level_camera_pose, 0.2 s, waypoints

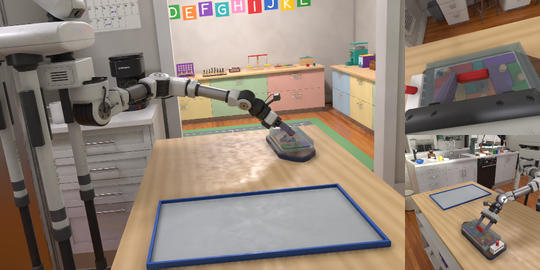R 317 445 1601, 77 64 4, 5 1 -100, 60. Base. Camera 525, -2 26 97, 100 9 0
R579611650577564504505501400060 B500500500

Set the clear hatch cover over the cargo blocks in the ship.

R579612650577564504505501400075
